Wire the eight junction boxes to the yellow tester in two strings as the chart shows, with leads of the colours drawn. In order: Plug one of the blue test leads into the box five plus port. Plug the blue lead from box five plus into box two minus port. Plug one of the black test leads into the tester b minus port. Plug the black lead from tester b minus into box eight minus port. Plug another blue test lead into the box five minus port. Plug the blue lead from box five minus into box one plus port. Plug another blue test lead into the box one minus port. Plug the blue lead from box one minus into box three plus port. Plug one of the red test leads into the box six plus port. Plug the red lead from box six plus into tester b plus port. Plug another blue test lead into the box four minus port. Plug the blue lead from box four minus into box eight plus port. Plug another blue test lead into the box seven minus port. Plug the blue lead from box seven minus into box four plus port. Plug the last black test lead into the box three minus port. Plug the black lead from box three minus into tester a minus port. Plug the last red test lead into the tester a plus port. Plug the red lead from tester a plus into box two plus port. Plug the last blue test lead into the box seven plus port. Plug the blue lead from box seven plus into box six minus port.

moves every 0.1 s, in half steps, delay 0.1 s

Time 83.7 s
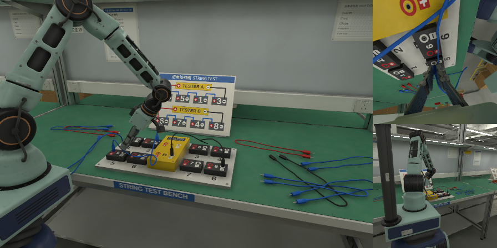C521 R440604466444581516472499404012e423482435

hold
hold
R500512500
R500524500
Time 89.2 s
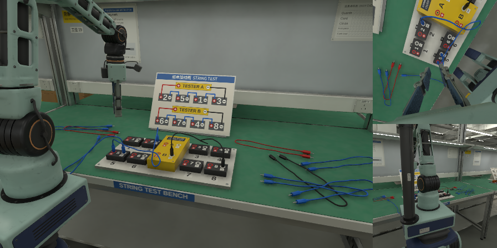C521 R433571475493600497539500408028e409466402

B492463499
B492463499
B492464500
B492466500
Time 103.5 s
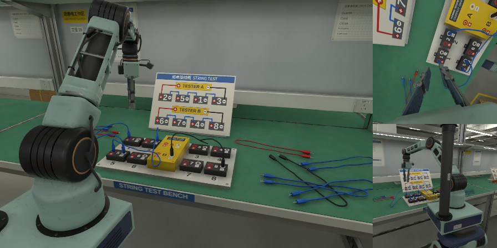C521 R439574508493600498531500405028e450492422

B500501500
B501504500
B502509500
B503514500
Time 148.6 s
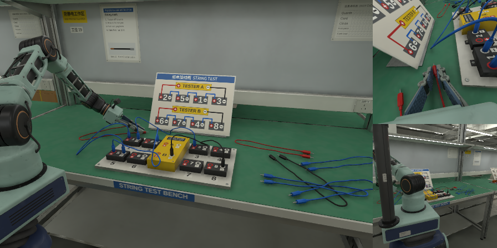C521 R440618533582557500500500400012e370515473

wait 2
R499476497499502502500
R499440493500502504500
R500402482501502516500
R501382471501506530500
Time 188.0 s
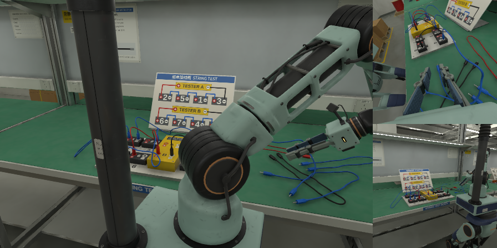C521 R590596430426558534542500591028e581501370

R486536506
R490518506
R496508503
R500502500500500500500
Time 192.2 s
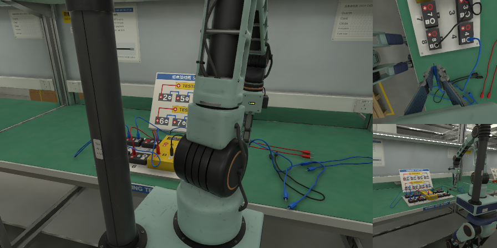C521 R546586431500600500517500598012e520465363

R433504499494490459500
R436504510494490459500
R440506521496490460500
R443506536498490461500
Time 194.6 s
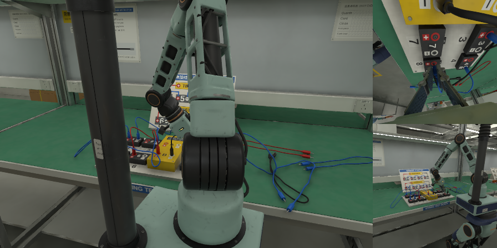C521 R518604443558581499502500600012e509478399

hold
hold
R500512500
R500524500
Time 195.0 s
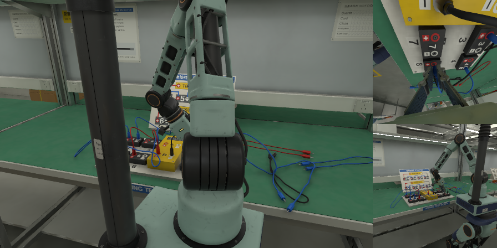C521 R518605443558581500502499600012e509478399

R500530500
R500528500
R500524500
R500520500500500504500
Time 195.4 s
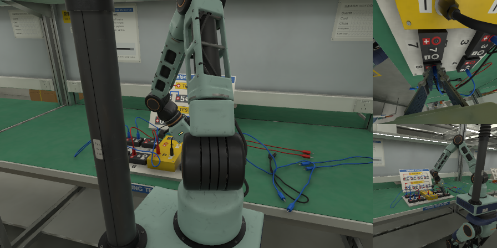C521 R518608443560580500502499600012e508481402

hold
hold
R500508500
R500498500
R500496500
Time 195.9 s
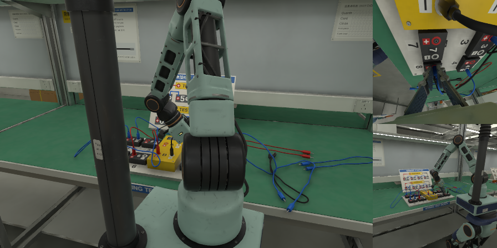C521 R518608443559581500502499600012e508480401

R500496500
hold
hold
R500496500500500500511
hold
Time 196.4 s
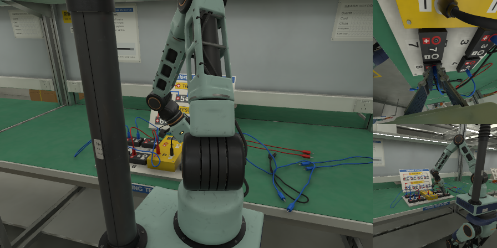C521 R518607443558582499502499600012e509480400

hold
hold
R494488499500500500505
R484466501
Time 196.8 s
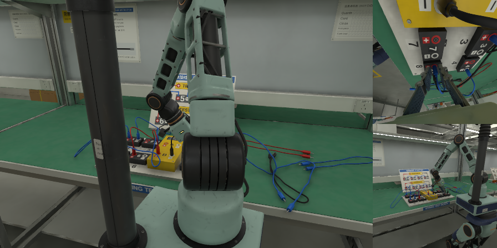C521 R518607443558582500502499600023e509479400

R478438500
R473412500501498503500e508466441
R486402497500492513500
R508402493496484529500
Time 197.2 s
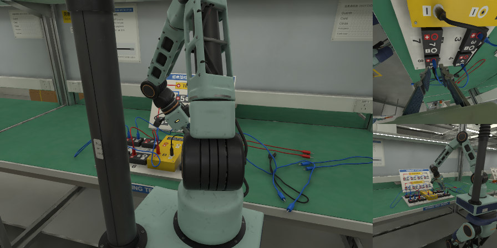C521 R513594443557582501501499600028e509474391

R532416490494476542500
R552434491492474546500
R565456491492474543500
R568474494491476540500
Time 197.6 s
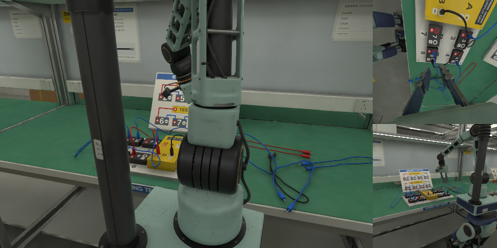C521 R519576441531595505485500599028e512465364

R564484494491478536500
R552492495493482528500
R536498496495488518500
R515500497496494507500
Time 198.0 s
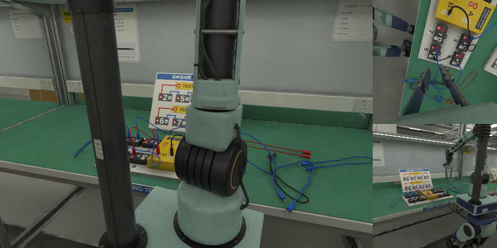C521 R532571440504600502470499595028e515464360

R503500499
hold
R500500500500500500500
hold
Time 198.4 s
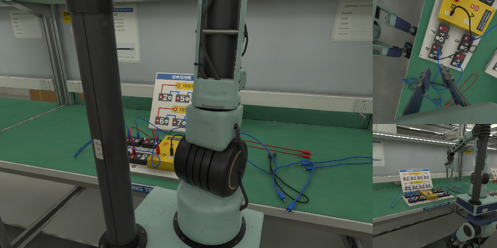C521 R534571440501600501467500594028e516464361

hold
B499498500
B495494500
R501500498 B489487500
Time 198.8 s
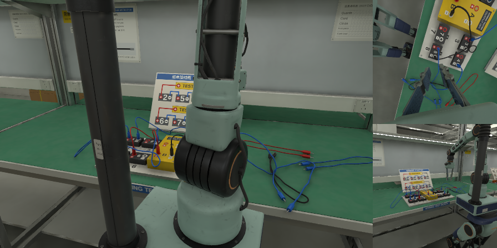C521 R534571440500600501467499594028e516464361

B483479500
B479473500
B476469499
B474468499
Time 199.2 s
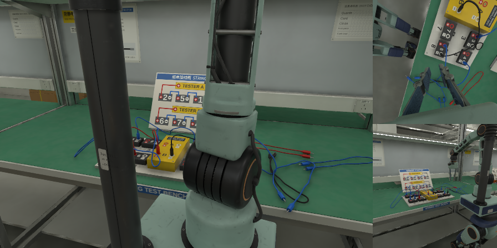C521 R539571430500600501467500594028e521464352

B475469500
B477470500
B480474500
B484480500
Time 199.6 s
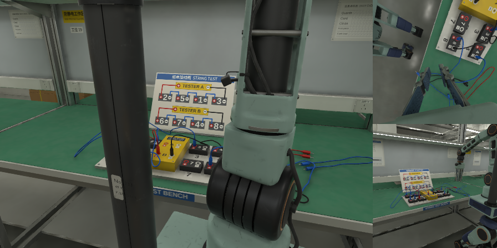C521 R548571415500600501467499595028e530464336

B490487500
B496495500
hold
hold
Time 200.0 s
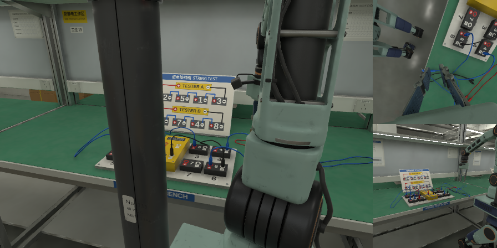C521 R552571408500600501467499595028e534464329

hold
hold
hold
R521500498495494511500
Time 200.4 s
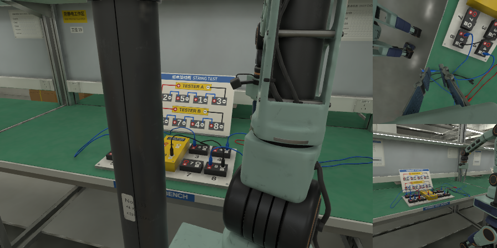C521 R552571408500600501467499595028e534464330

R546500494491486522500
R573502493484478535500
R585506492479472541500
R591518493475470545500
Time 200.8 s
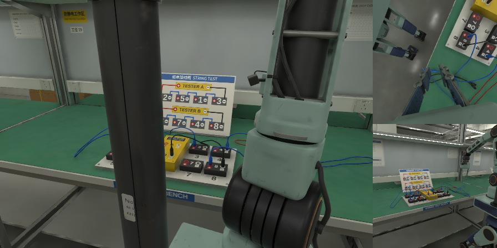C521 R561571407486599493458500591028e542466336

R586532495473472544500
R574550495469470543500
R563566496467470539500
R547582500466472536500
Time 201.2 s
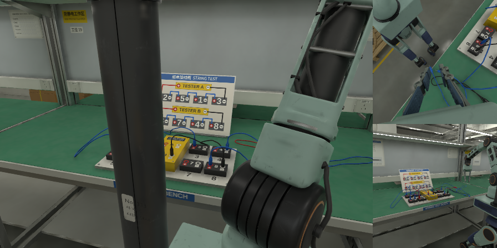C521 R579577406458585469439499579028e568483357

R532590499468474531500
R518588496479482519500
R507576490492492507500
R498554486
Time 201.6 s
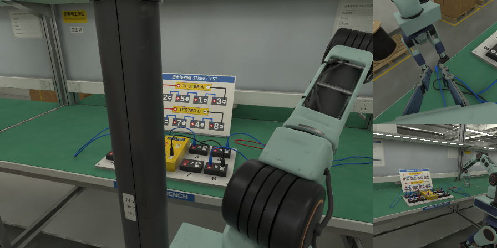C521 R587595406449565444426500567028e583511376

R493538487
R492520494
hold
hold
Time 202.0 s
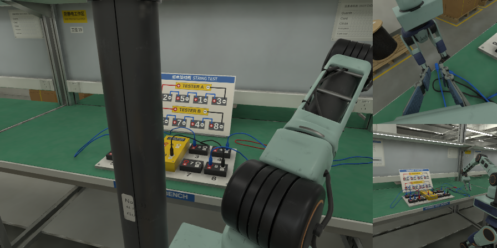C521 R586604403449564443425500567028e584514377

R500500500
hold
hold
R489514490498502499492
R478530482e506496492
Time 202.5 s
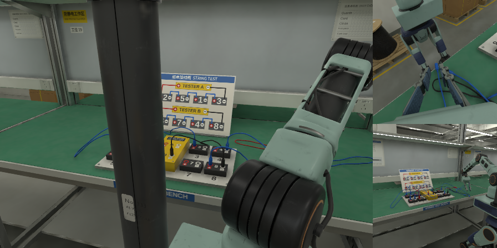C521 R586604403449565443425500567028e584514377

R475538478500504500500e509498491
R480540478
R483536485
R488530489
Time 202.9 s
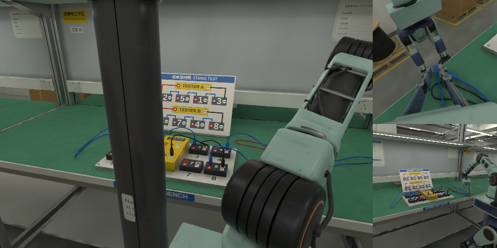C521 R581612399448564444427501568020e585513376

R491526491
R495520493
R496510498
R498506499500500500490
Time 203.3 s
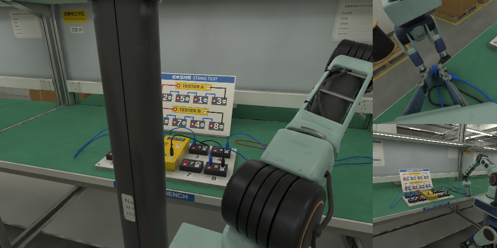C521 R579617397448564444427500568020e586515376

R498506499500500500490
R498506499500500500490
R501506498501500498487
hold
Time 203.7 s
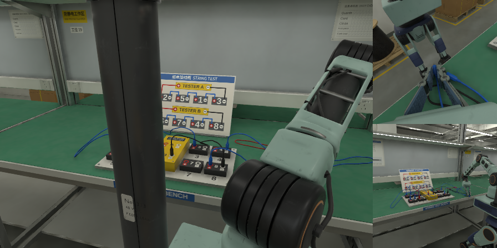C521 R579617397447564444427500568012e586515376

hold
hold
hold
R500486500
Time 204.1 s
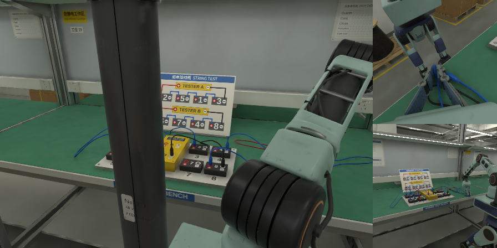C521 R579617397447564444427500568012e586515376

R500462500
R494436504
R488420510
R484416514500500500500
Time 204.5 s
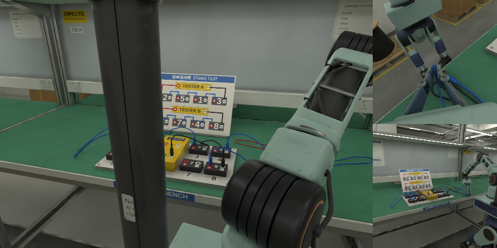C521 R578610397448565444427500568012e584509374

R480416512504500497500
R479418510509498491500
R478416511516498486500
R476418512522496480500
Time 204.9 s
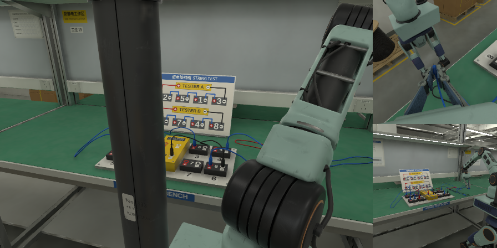C521 R574591400451569447427500568012e576496369

R473420513526494475500
R467424517529494474500
R461430523530494477500
R450442533530494477500
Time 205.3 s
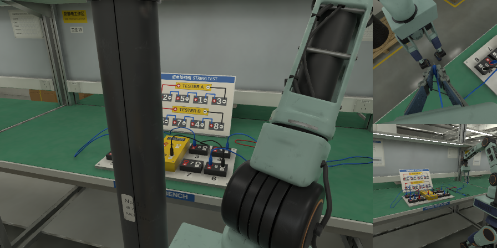C521 R568574403466585460424500565012e561478356

R440456539531494475500
R433474544531494475500
R431488548531494475500
R430496549532494476500
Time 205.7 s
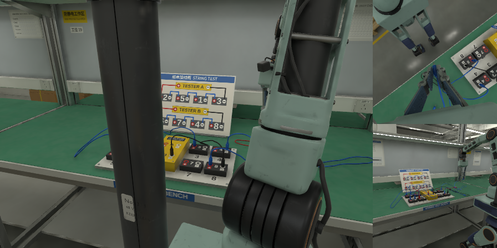C521 R556564411485597480421500562012e545469343

R428498549534494477500
R428500549534494477500
R428502549534494477500
R427504550534494477500
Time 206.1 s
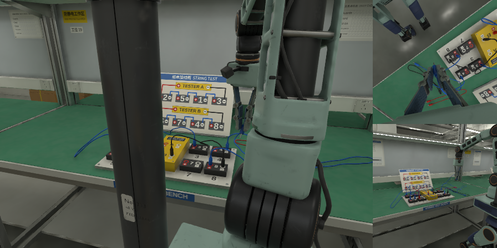C521 R540564421504600504419501558012e535465335

R428504549534494477500
R430510549536494478500
R431520548535494480500
R437534544531494482500
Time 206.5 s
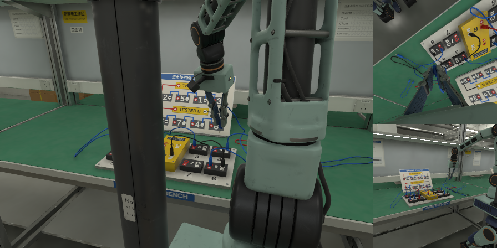C521 R524566432521593530417501555012e530465333

R443548541528494485500
R455566531519496489500
R471578521512498495500e494524573
R481584515e495528576
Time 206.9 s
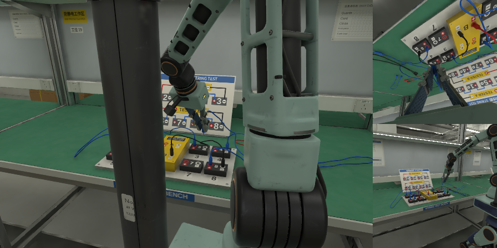C521 R512576440530583548415500552012e527467344

R487584512e493530571
R494576508
R498564504
R500544500
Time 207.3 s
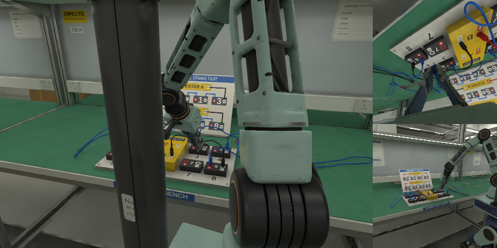C521 R509593443530581550415500552012e525473359

R501528498
R501514498
R501506498
R502502501501500498500
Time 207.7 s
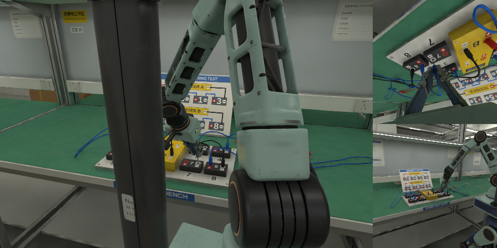C521 R508600443530581550415500552012e524476364

hold
R500500500
hold
hold
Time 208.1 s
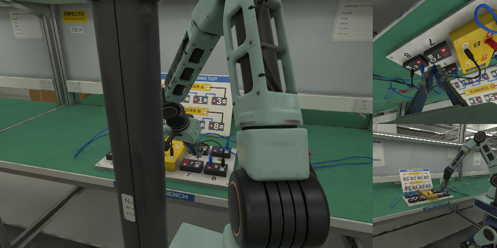C521 R509600443531581550415500552012e524476364

hold
hold
hold
R502506501
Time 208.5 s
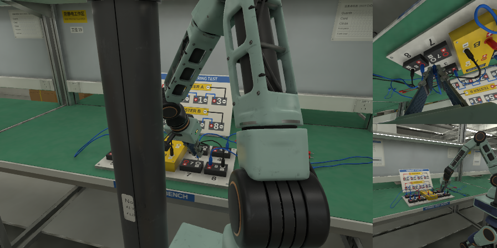C521 R509600443531581550415500552012e524476364

R501512503
R501514503
R500512500501500503500
R500512500
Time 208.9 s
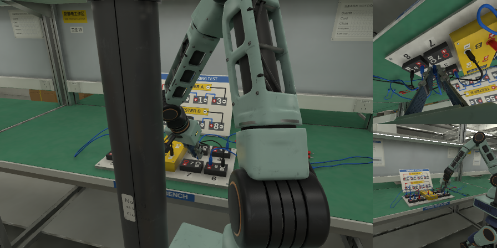C521 R509602443531581550415500552012e524477365

R500512500
hold
hold
hold
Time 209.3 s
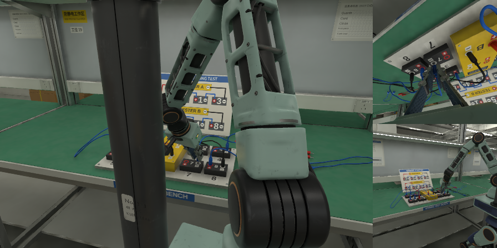C521 R509604443530581551415499552012e524478367

R500514500
R500524500
R500530500
R500532500
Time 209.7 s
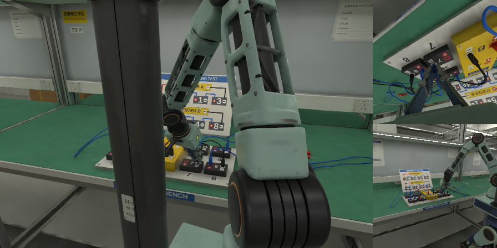C521 R509606443530580551415499552012e523479368

R500532500
hold
hold
hold
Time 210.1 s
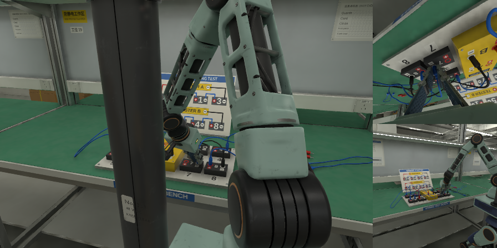C521 R509608443531580552415499552012e522480369

R500506500
R500496500
hold
R500496500
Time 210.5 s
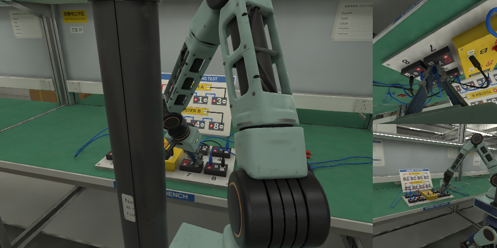C521 R509608443530581551415499552012e523480369

hold
hold
R500496500500500500511
hold
hold
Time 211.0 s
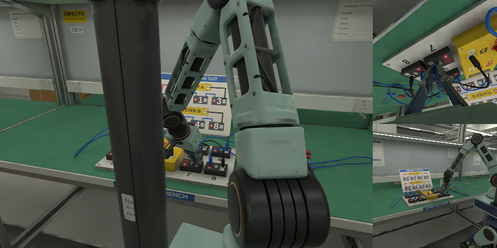C521 R509607443530581550415499552013e523480369

hold
R496486494500500500505
R492462485
R489430477498498499500
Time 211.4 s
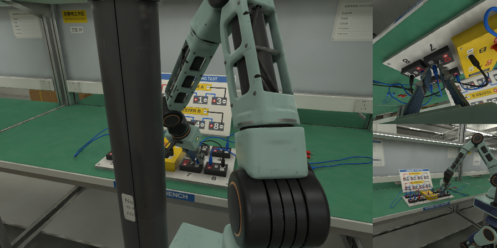C521 R509606443530581550415499552028e523479367

R490404470497498501500
R504400471488496505500
R520412479477490511500
R532424490470484514500
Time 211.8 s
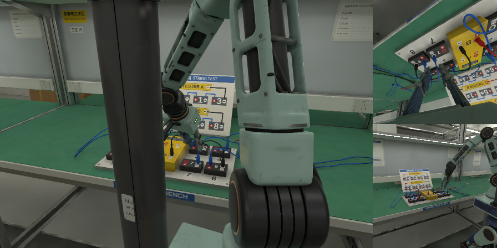C521 R507588437527583548414499550028e526470350

R549440492465482516500
R564460485460480516500
R576474483458478517500e549506514
R589484480452474516500e568518544
